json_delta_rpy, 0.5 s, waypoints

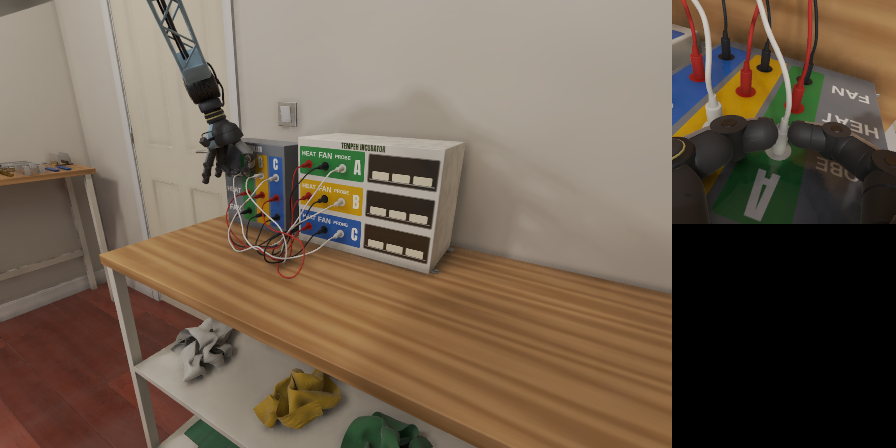R 785 491 1008, 25 -22 -94, -13 96 -26, 7, tips 0 -17 158, 30 126 155, 0 13 160, -30 124 158. Camera 39 -326 1222, 81 49 -33, 53 -85 3

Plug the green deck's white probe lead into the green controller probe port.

{"arm": {"position": {"x": -63.5, "y": 6.0, "z": 49.7}, "rotation": {"roll": 1.4, "pitch": 0.3, "yaw": -0.6}, "grip": 0.14, "thumb": {"thumb_x": 0.0, "thumb_y": -8.5, "thumb_z": -0.2}, "index": {"index_x": 0.0, "index_y": -1.0, "index_z": 1.0}, "middle": {"middle_x": 0.0, "middle_y": 9.5, "middle_z": 0.0}, "ring": {"ring_x": 0.0, "ring_y": 1.7, "ring_z": -0.7}}}
